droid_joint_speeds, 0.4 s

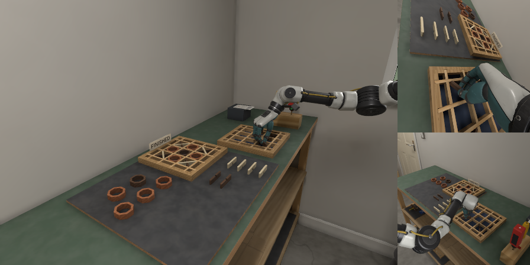R joints 17 51 76 67 -65 -31, 479 -536 40, -1 1 -100, 96 29 0, 1, tips 16 40 124, 21 57 124, 3 55 124, -10 40 66, -21 39 59. Torso joints 396. Base. Camera 769 443 469, 0 -93 -36, -100 1 -2

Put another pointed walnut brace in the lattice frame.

[0.00, -0.04, -0.04, -0.02, 0.02, -0.03, 1.00, 0.000, 0.000, 0.000, 0.000, 0.000, 0.000, 0.000, 0.000, 0.000, 0.000, 0.000, 0.000, 0.000, 0.000, 0.000, 0.000, 0.000, 0.000, 0.000]
